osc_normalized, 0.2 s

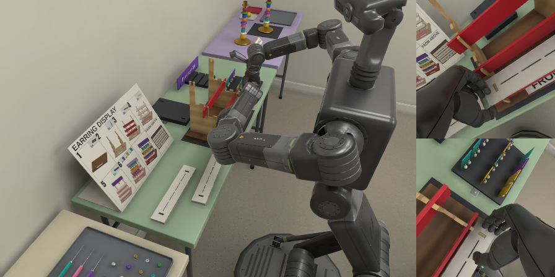R 415 -429 112, 9 49 -87, 7 -87 -49, 48, tips 15 16 125, 21 79 126, 4 79 125, -12 79 122, -28 80 109. L 391 -190 100, -15 -5 -99, -99 -1 15, 25, tips 15 -27 125, 21 -67 125, 4 -67 125, -12 -67 121, -28 -69 109. Base. Camera 78 832 977, 28 -70 -66, -93 -38 0

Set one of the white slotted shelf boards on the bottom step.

[0.010, -0.001, 0.029, 0.000, 0.000, 0.000, -0.08, 0.000, 0.000, 0.000, -0.001, 0.007, -0.001, 0.000, 0.000, 0.000, 0.000, 0.000, 0.000, 0.000, 0.000, 0.000, 0.007, -0.001, 0.006, 0.000, 0.000, 0.000, 0.46, 0.000, 0.000, 0.000, 0.000, 0.000, 0.000, 0.000, 0.000, 0.000, 0.000, 0.000, 0.000, 0.000, 0.000, 0.000, 0.000, 0.000, 0.000]
